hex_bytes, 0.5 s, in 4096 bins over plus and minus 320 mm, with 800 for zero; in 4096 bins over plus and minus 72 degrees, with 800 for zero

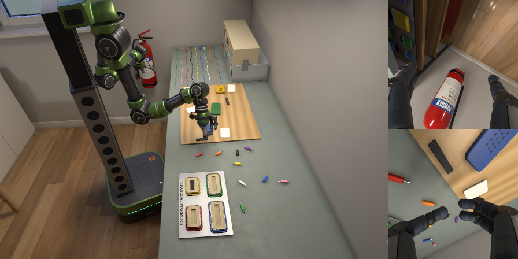R 47 866 945, 37 93 8, 36 -22 91, 17, tips 0 -17 129, 12 17 130, -12 17 130. L -429 948 1725, 18 88 45, -89 33 -30, 126, tips 0 75 145, 12 -74 147, -12 -74 147. Base. Camera 1813, -4 67 75, 100 6 0

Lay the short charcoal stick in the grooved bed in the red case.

9298058578B198C607DCA8008008008008008008008008007FF800802800800800000800800800800800800800800800800800800
